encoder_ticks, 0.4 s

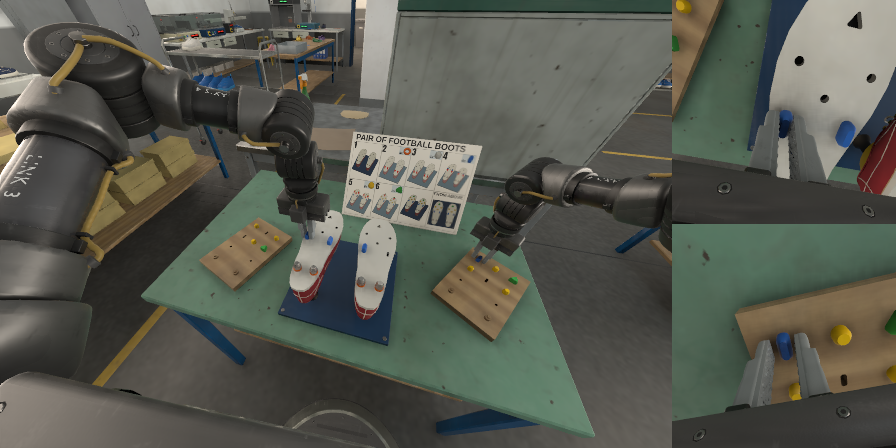R joints 98 31 -124 70 -64 16 -10, 617 -359 34, 0 0 -100, -64 -77 0, 21. L joints 114 20 -113 106 -70 17 -12, 508 149 168, 0 0 -100, -11 -99 0, 11. Torso joints 675. Base. Camera 131 13 593, 70 12 -71, 16 -99 0
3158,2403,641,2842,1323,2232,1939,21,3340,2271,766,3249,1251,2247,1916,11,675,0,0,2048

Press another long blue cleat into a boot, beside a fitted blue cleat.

3151,2397,639,2829,1326,2235,1934,21,3317,2269,758,3241,1260,2227,1911,0,674,0,0,2048
